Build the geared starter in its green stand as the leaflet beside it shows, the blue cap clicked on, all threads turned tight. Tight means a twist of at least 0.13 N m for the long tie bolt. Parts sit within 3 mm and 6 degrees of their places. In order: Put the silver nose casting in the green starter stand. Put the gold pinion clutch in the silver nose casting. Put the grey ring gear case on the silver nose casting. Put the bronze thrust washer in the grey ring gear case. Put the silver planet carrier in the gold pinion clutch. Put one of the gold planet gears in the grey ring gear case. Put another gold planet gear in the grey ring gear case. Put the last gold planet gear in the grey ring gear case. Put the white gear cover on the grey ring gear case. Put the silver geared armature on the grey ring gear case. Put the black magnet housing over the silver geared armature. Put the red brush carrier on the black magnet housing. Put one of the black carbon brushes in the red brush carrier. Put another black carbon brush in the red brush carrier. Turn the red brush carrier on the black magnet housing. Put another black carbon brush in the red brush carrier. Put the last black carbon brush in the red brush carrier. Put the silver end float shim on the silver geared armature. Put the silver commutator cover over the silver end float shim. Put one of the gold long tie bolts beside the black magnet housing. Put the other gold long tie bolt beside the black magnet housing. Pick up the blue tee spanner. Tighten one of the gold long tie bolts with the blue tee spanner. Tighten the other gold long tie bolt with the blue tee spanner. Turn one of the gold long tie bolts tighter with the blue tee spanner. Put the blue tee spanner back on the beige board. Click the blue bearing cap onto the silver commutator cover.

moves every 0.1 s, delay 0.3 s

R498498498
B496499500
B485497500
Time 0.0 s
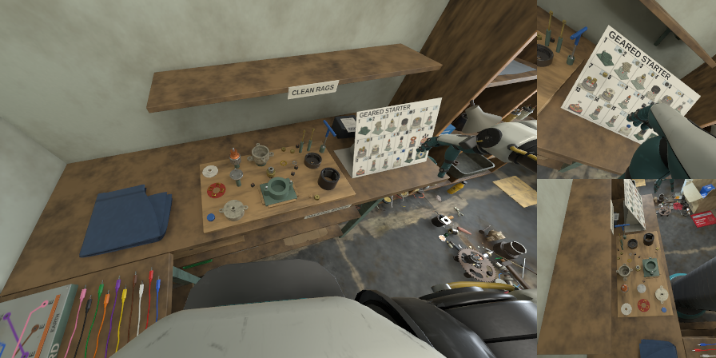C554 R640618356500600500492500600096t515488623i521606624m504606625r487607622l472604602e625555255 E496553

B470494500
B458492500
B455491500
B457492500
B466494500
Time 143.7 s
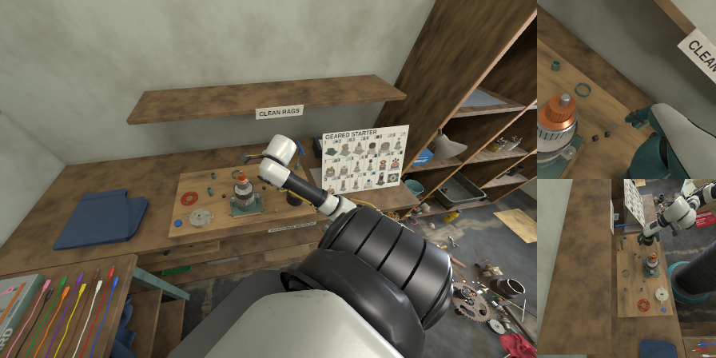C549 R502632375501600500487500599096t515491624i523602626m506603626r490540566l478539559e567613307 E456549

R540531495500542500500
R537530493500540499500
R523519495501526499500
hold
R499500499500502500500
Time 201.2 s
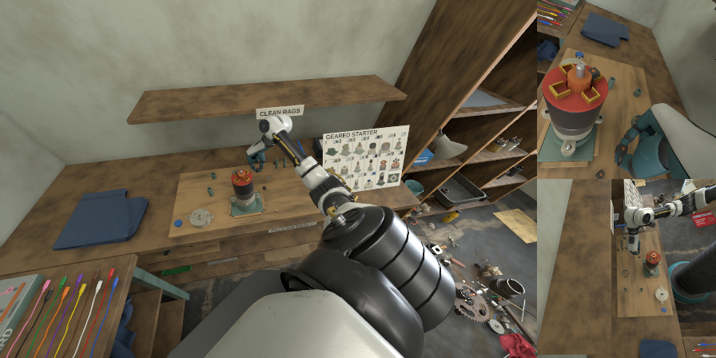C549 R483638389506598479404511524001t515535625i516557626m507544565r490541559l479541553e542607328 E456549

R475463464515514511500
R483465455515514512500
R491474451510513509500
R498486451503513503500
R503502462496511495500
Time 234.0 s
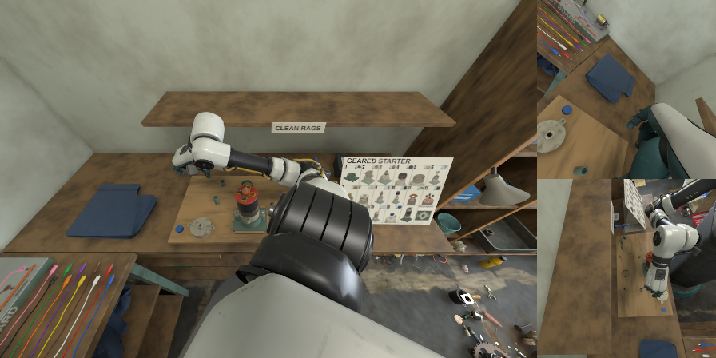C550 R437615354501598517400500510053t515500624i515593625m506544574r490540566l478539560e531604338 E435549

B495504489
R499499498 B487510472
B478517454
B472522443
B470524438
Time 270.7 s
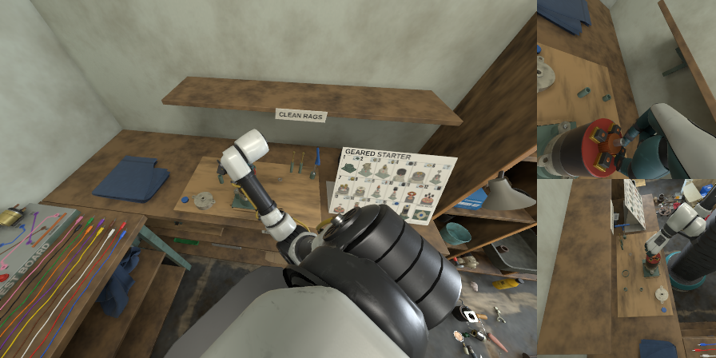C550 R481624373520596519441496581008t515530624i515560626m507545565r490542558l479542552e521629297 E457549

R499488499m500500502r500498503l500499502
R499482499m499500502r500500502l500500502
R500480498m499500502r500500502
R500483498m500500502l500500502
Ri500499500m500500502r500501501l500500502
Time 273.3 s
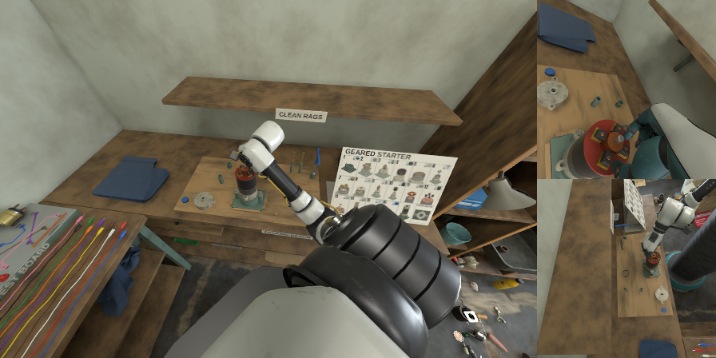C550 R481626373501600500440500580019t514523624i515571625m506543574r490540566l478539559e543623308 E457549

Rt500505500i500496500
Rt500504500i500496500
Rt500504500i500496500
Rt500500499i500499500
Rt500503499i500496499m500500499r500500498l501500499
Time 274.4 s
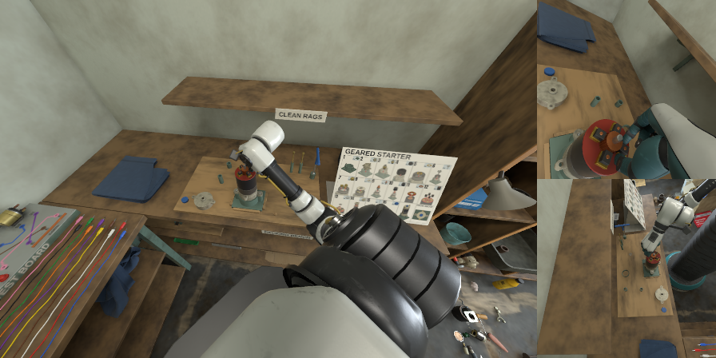C550 R481626373501600500440500580005t515532624i515562625m506543573r490540565l479539559e543623308 E457549

Ri500498500m500500498
Rr500501499
hold
Rt500502499i500497499
Ri500498500
hold
R500498499t500502500i500497500
R500497498
Rt500502500i501496499
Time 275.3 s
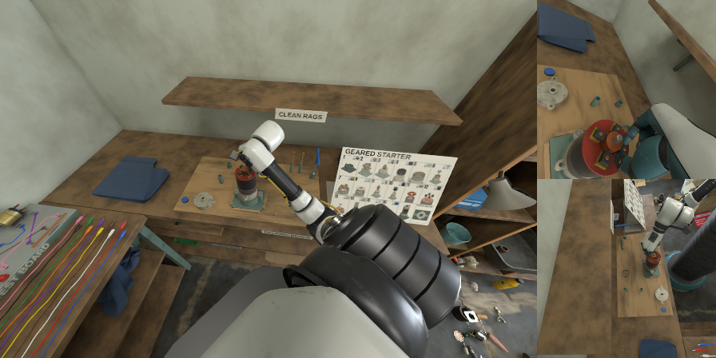C550 R481626373501600500440500580004t515533624i516561625m506543569r490541561l478540555e543623308 E457549

Rt500503500
R499497498i501496499
hold
R500497498t500503499i500496499
R500497499t500501500i500498500
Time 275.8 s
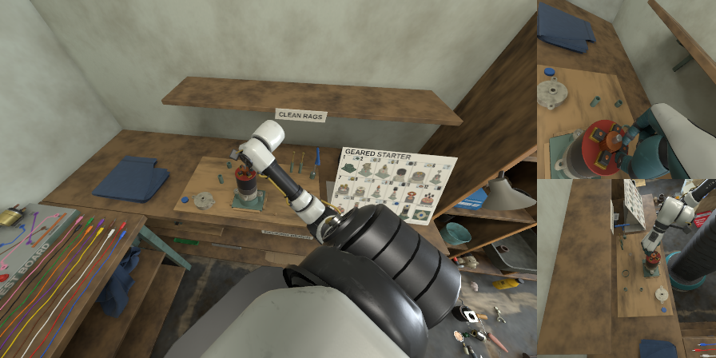C550 R482625373501600500440500580002t515535624i516560625m506543569r490541561l478540555e543622308 E457549

Rm500500501r500500501l501500501
Rt500499500i500499500m500500502r500499502
Rl500500502
Rm500500502r500500502
Rt500502499i500498499m500500502
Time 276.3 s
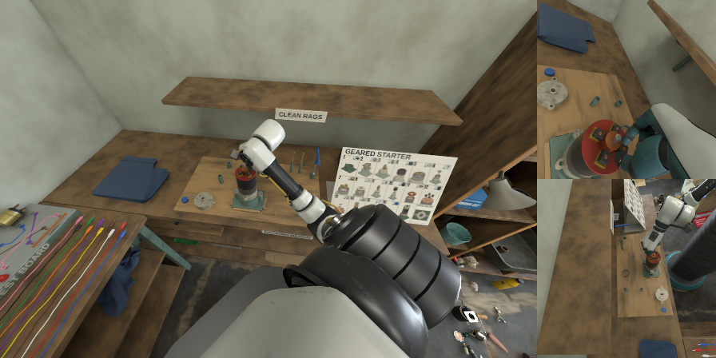C550 R482624373501600500440500580002t515535624i516559626m507543569r490541561l479540556e543622309 E457549

R500498499t500507498i501494498m500501500r500500499l501500499
R500497499i501494498m500500497r500500497l501501498
R501496500i501494498
R501495500m500500497r500500497l500500498
R501496500m500500497l500500498
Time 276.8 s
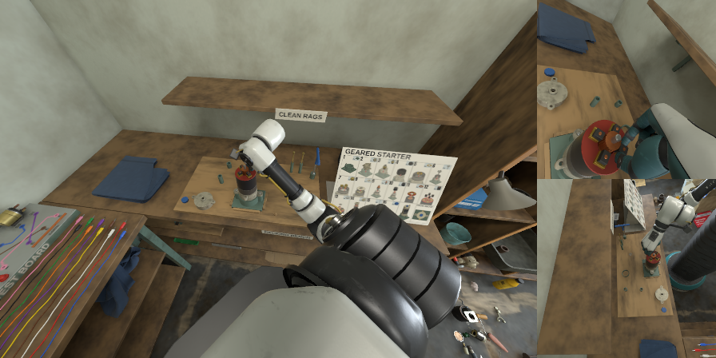C550 R482624373501600500440500580001t515535624i516559625m507544571r490541563l479540557e544622309 E457549

Rm500500497r500501498l500500498
hold
hold
Rm500501499r499501499l500501499
R501498500
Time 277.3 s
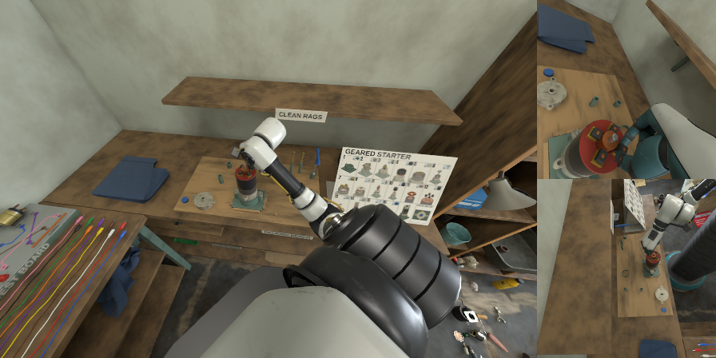C550 R482623373501600500440500580001t515535624i516558625m507544566r490541559l479540554e545621310 E457549

R509494502501502499500
R518492506503505498500
R527504509504508497500
R532522510505510497500
R530537509505509497500
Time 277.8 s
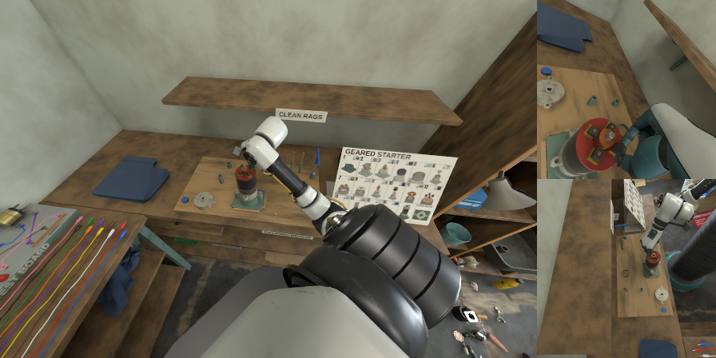C550 R485622374501600501441500581001t515535624i516558625m507545565r490542558l478541552e547620311 E457549

R525542508504507497500
R520546507503506497500
R516548506503505497500
R515549505503505498500
R515549505502505498500
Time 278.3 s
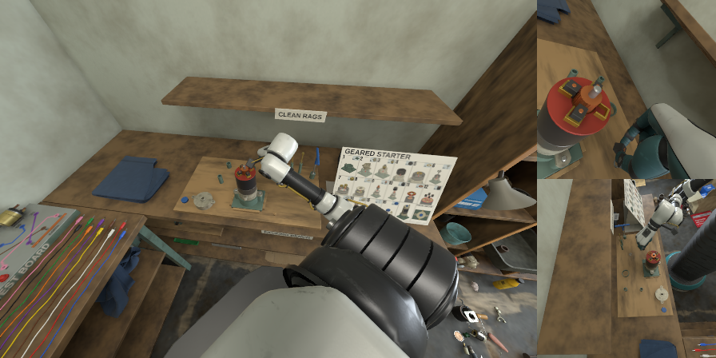C550 R499637380507599508453496588001t515535624i516558625m507545565r490542558l478541552e564616306 E457549

R514546504502504498500t502506498r500500499
R511543504502503498500
R508538502502502498500
R504529501501502499500
R501516500
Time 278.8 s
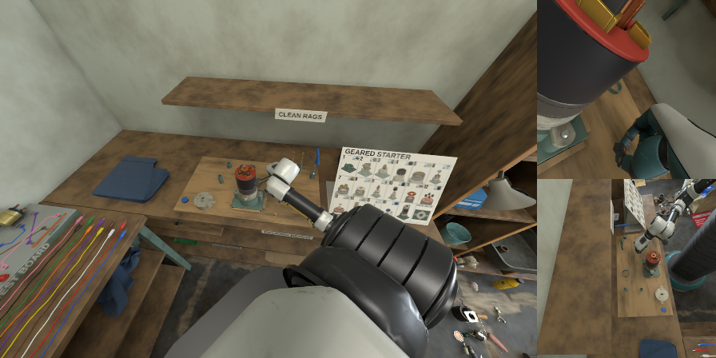C550 R507661383512599511460495592001t515535624i516558625m507545565r490542557l478541552e563622295 E457549

hold
hold
hold
R498500500501500493500
R496501499503500486500
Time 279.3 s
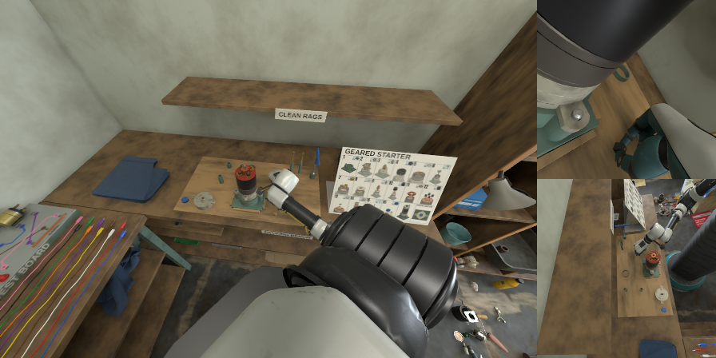C550 R509672384513599511462494592001t516536623i516558625m507545565r490542557l478541552e560626291 E457549

R494501498503500483500
R494502498503500483500
R495503499502500485500
R497504499502500488500
R498502499501500493500
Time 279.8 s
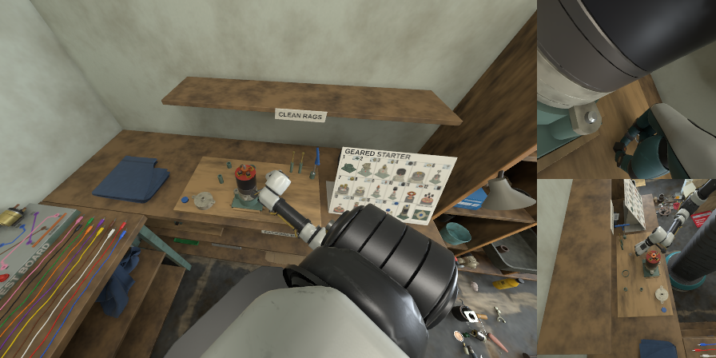C550 R508672384529595515461498592001t516536623i516558625m507545565r490542557l478541552e551629289 E457549

hold
hold
hold
Rt500503499i500497499
Rt500499500i500499500
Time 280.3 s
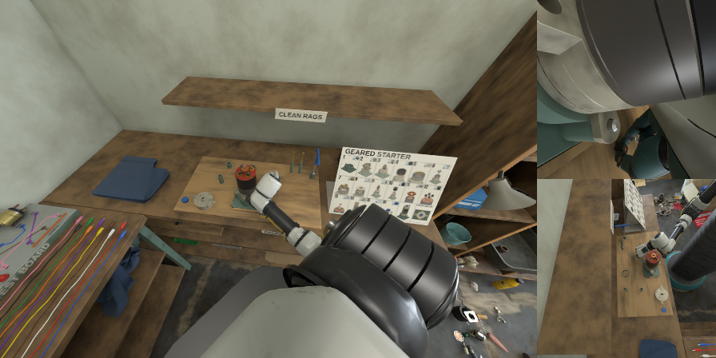C550 R508673383542589517461501592001t516535623i516558625m507545565r490542557l478541552e542632287 E457549

Rt500498500i500502500
Rt500496500i500504500
Rt500493500i500508500m500500502r500500502l500500502
Ri499509500l500500503
Ri499509501m500498505r500498506l501498505
Rt499498501i499507501m500498505l501498504
R500495500i499503501m500500503r500501503l500500502
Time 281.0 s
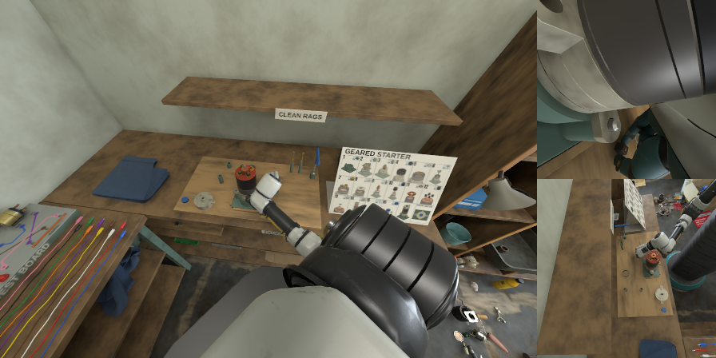C550 R508673383542589517461501592012t516528624i516565625m507545566r490542559l478541554e542632287 E457549

R500489500m500500502r500500502l500500502
R500483500i500498500m499500502r500500502
R499481499i500497500
R499484499m500500502r500500501
hold
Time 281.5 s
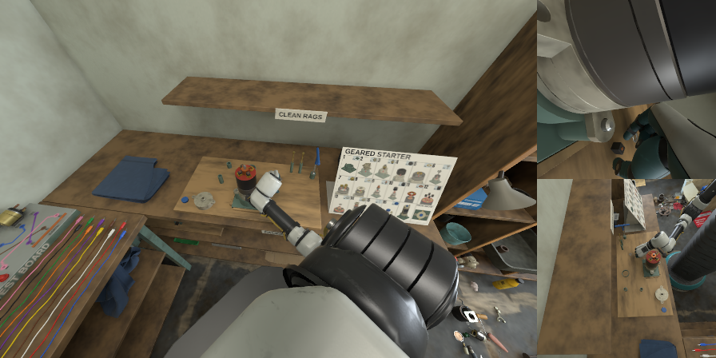C550 R508670383542589517461501592016t515526625i515571626m507543571r490541565l478540559e543631288 E457549

Rm500501502
hold
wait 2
R501497500497500507500t500501500i500498500
R502496500495500514500
R503495500493499517500
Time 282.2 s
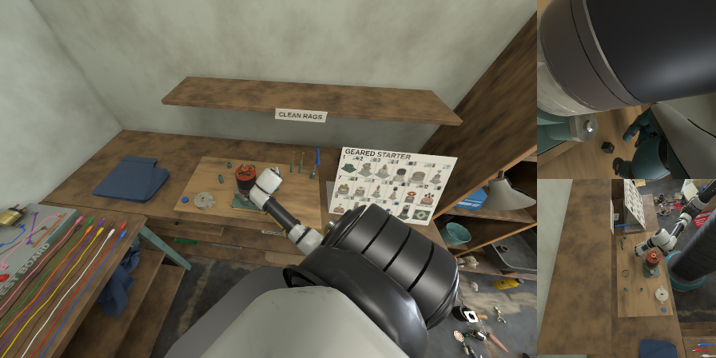C550 R508667383542589517461501592015t515526625i515569626m506543574r490541565l478539559e543631288 E457549

R503496500493499518500
R502496500493499518500
R502497500493500518500
R502497500493499518500
R502497500493499517500
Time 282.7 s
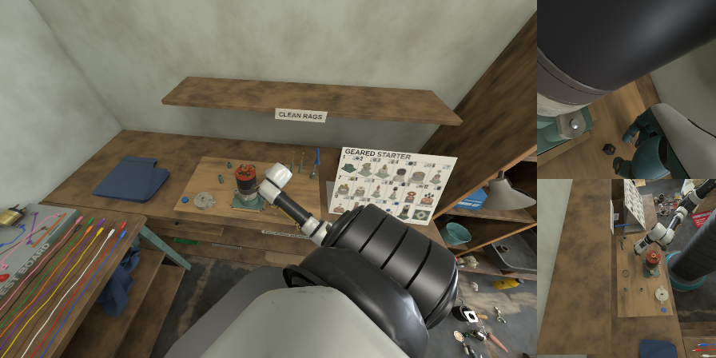C550 R508666383522597509460501592013t515527625i515567626m506543574r490541565l478539559e555626293 E457549

R501497500495500511500
hold
hold
hold
hold
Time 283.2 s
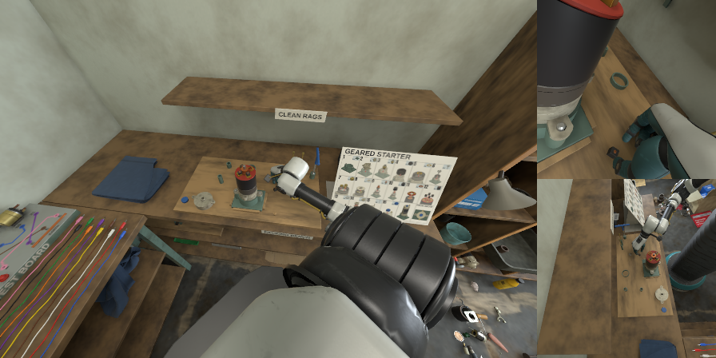C550 R508665383494600497460500591013t515527625i515567626m506543574r490541565l478539559e572615300 E457549

R500499499
R500499500
R500499500
R499499500
hold
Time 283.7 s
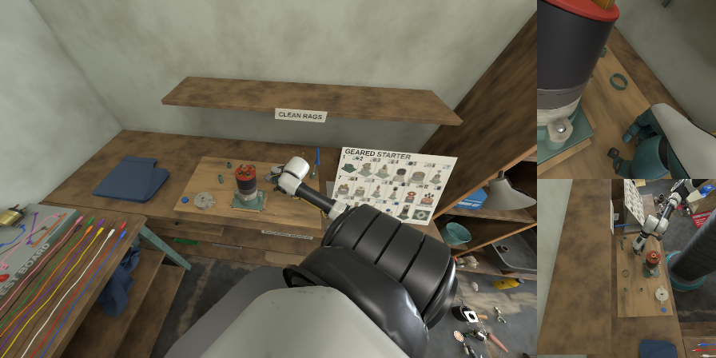C550 R508665383494600497460500592013t515527625i515567626m506543574r490541565l478539559e573615300 E457549

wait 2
R499508499
R498517499500501501500
R498519499
R499513499
R499506499
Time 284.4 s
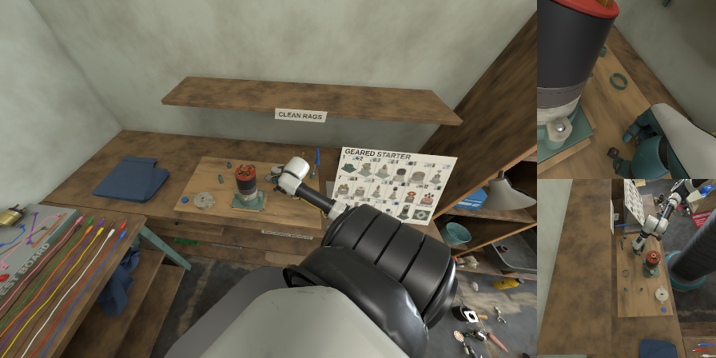C550 R508666383494600497460500591013t515527625i515567626m506543574r490541565l478539559e572616299 E457549

hold
hold
hold
hold
hold
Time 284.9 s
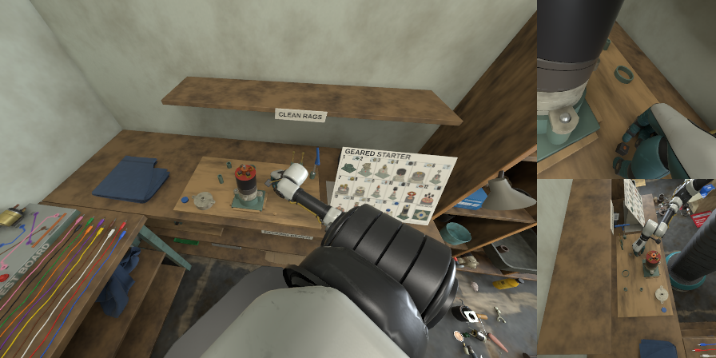C550 R508673383493600497460500592013t515527625i515567626m506543574r490541565l478539559e568619297 E457549

R500498500
hold
hold
R499498500
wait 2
Rt500505500i501492500
hold
Rt500505500i501492500
Rt500505500i501492500
Rt500505500i501493500
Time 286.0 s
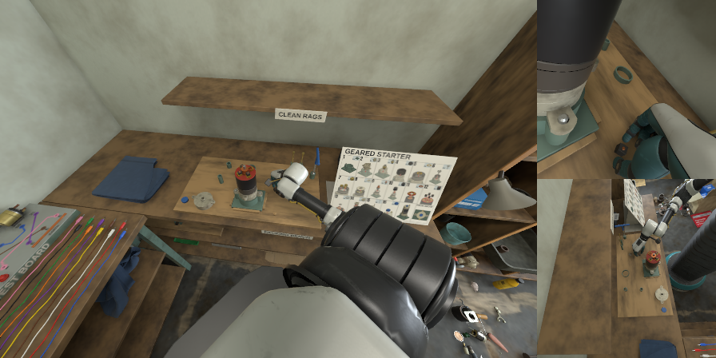C550 R508673383493600497460500592011t515528625i515565626m506543574r490541565l478539559e569619297 E457549

Rt500501500
Rt500506498i501492497m500500499
Rt501509497i501490496m500500497r500500497l501500497
R499490499i501492497
R499473499t501510497i501490497m500500497r500500497
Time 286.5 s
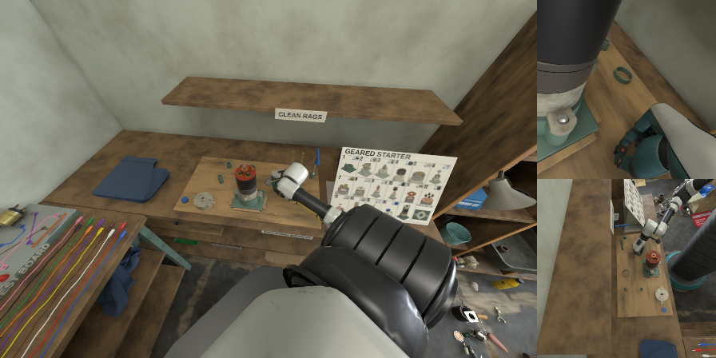C550 R508672383493600497460500592002t515533625i516557627m506544574r490541565l478539559e569619297 E457549

R500458500m500500497r500500497l500500498
R500453500i502489497m500500497l500500498
R498452499
R495452498500499500500m500500497r500501497l501501498
R490451496499498500500
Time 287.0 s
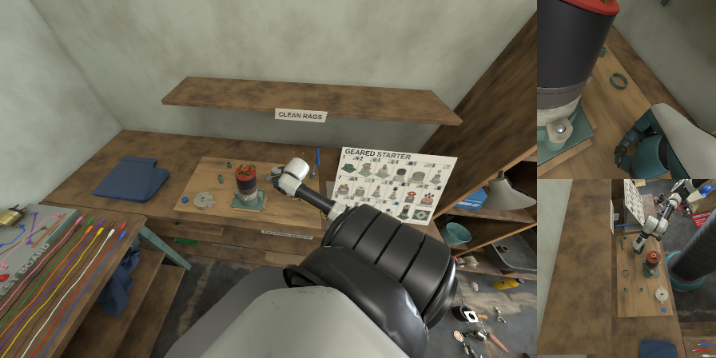C550 R508664383493600497461500592001t515534625i516556626m506544570r490541562l479539556e573614300 E457549

R484451494499496501500
R477452492499495502500m500501498r500501499l500501499
R473452490498494503500
R468456489498493504500
R464462487498492504500
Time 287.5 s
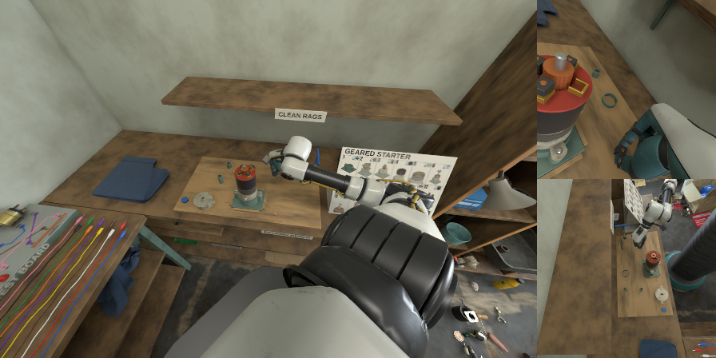C550 R505640382493600497458500591001t515533625i516556627m506544566r490541558l479541553e584594312 E457549

R461475486498492504500
R465493488498492503500
R475505492498494502500
R488505496
R497500498
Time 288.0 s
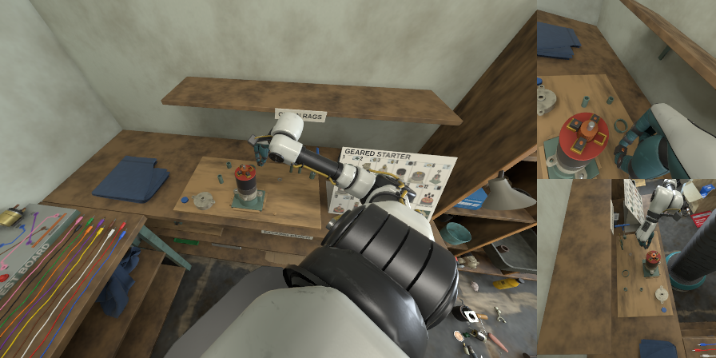C550 R489620376487599493447499585002t515533625i516556627m506545565r490542558l479541552e573600318 E457549

hold
hold
hold
R498499499t502510498
R497499500498503498500
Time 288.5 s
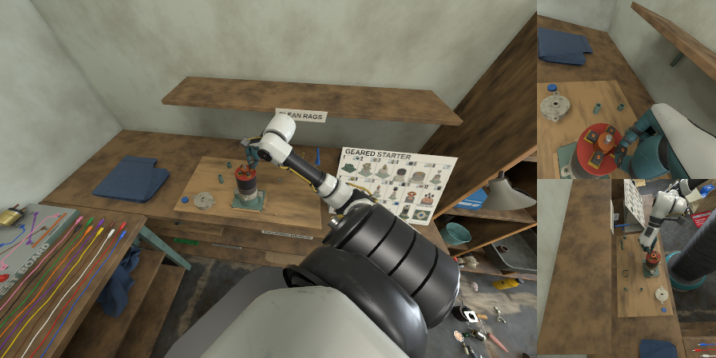C550 R483622374486599490443500582002t515533625i516556627m506545565r490542558l479541552e563610316 E457549

R495500501494508496500
R493500501491509493500
R493500501490506492500
R496501501492502494500
R499502501495500497500
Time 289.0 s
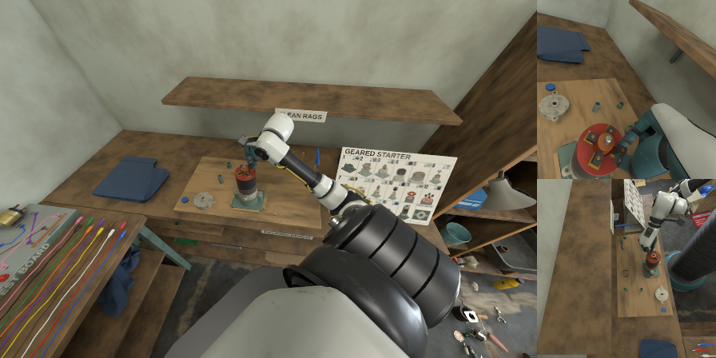C550 R482622374488598486449506586002t515533625i516556627m506545565r490542558l479541552e551615316 E457549

R500502500
R499500499
R499499499504500502500
R500499498509500505500
R502499496512500507500
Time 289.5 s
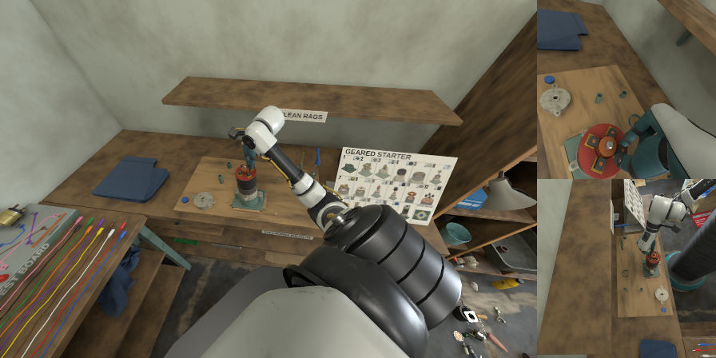C550 R482623374494597476452518586002t515533625i516556627m506545565r490542558l479541552e544616317 E457549

R502499495514500509500
R501499496511500507500
R500500497506500504500
hold
hold
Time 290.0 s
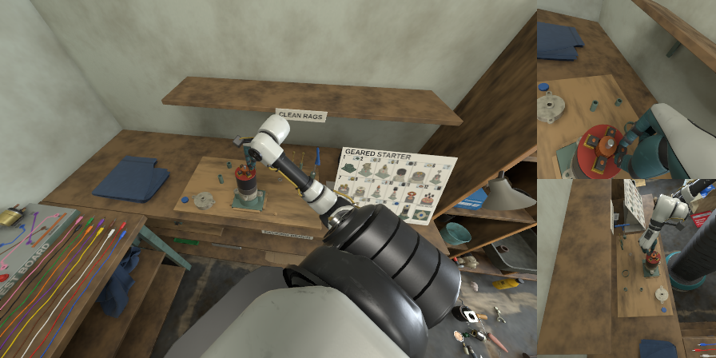C550 R482624374486599491451501587002t515533625i516555627m506545565r490542558l479541552e554616313 E457549

hold
R499499499
hold
hold
hold
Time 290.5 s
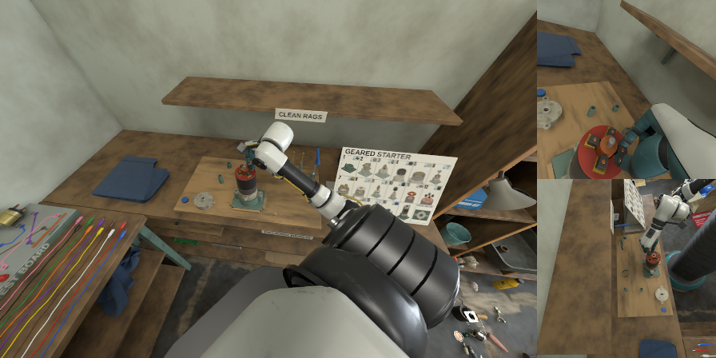C550 R482624374482598496451495587002t515533625i516555627m506545565r490542558l479541552e558616310 E457549

hold
R498499498
hold
hold
Rt503510497i501490497
hold
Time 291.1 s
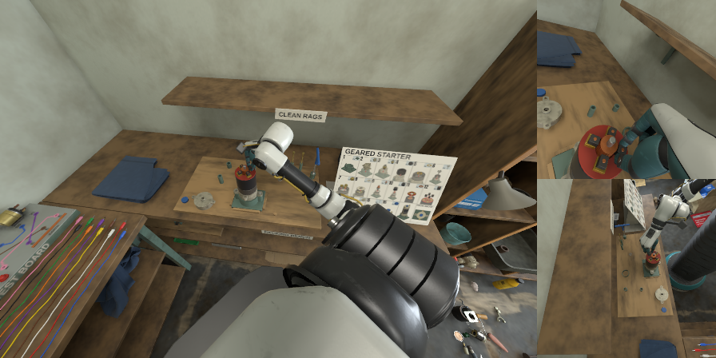C550 R482624374482598496451495587002t515533625i516555627m506545565r490542558l479541552e558616310 E457549

hold
R499499499500498500500
R498499500500496500500
R498498500500495500500
R498498500500495500500
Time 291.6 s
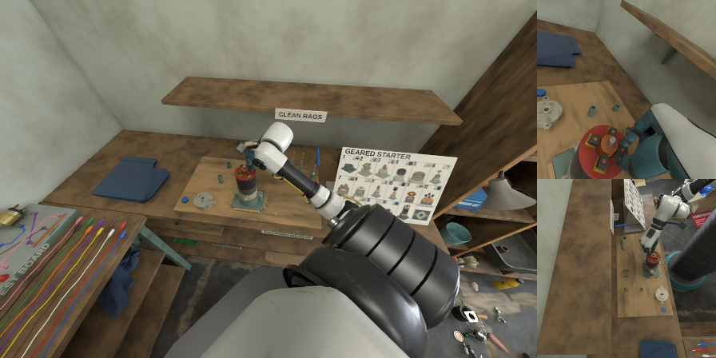C550 R482624374482598496451495587002t516534625i516556627m506545565r490542558l479541552e558617310 E457549

hold
hold
hold
Rt501505499i501495499
Rt500499500i500499500
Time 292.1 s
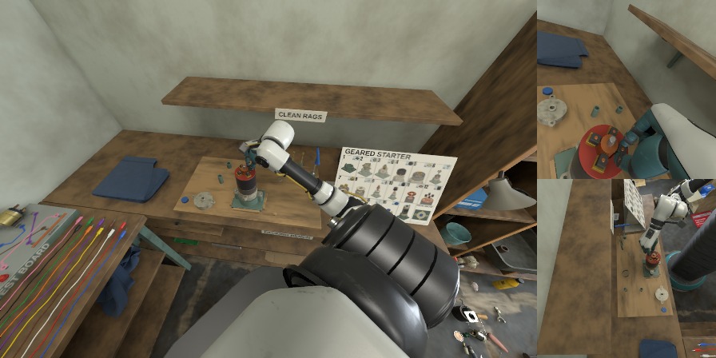C550 R481624374483598495445495584002t516534625i516556627m506545565r490542558l479541552e560614312 E457549

Rt500498500i500502500
Rt500496500i499504500
Rt500494499i499511499m500499502r500500502l500499502
Ri499513498m500499505r500500503l500500503
Rt500499500i500506498m500501504r500499504l500500503
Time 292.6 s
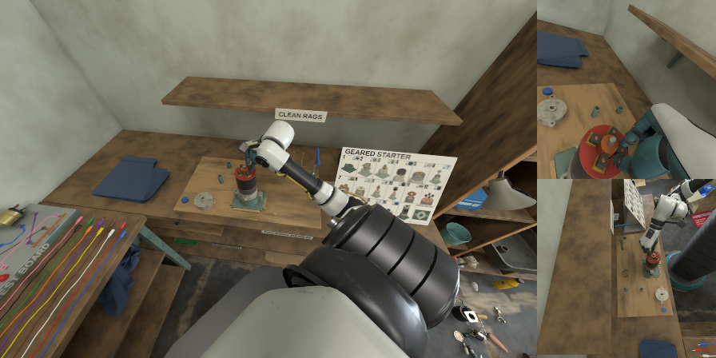C550 R481624374483598495445495584005t516530625i516556627m506545565r490542558l479541552e560614312 E457549

Rt500503500i500500499m500501504r500500504l500500503
R499495499m500500502r500500502
R500488500m500500502r500500502
R501481501t499502500m500500502r500500502l500500501
R502479501i500499500m500500502
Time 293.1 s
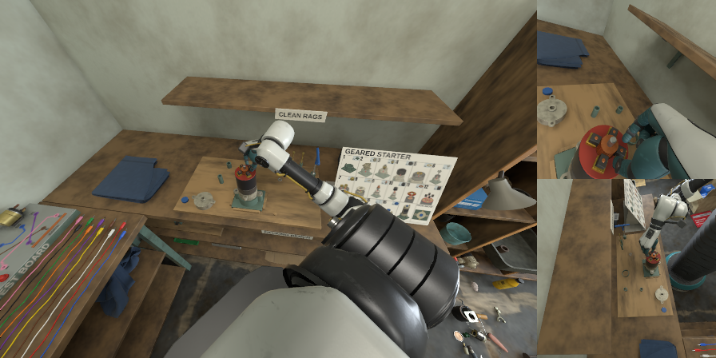C550 R481624374483598495445495584011t516528625i515565625m506545570r490542563l478541556e560614312 E457549

R502484501m500500502r500499501l500499501
R501491500r500499501
Rm500500501
Rm500499501r500499501l501500501
hold
